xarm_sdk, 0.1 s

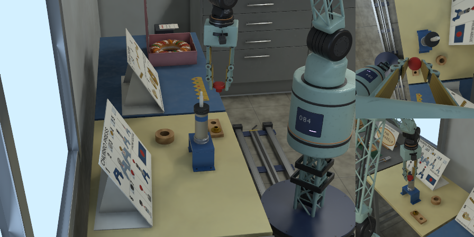R 551 -201 1131, 1 -1 -100, 50 -86 1, 46. Base. Camera 2008 784 1993, -67 -55 -50, -63 78 -2
arm.set_servo_cartesian([551.0, -200.6, 1130.6, 179.5, -0.3, 30.3])
arm.set_gripper_position(220)
base.move(0.0, 0.0, 0.0)

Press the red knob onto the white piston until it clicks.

arm.set_servo_cartesian([587.1, -201.3, 1177.6, 180.0, 0.0, 30.3])
arm.set_gripper_position(179)
base.move(0.1, 0.1, 0.0)
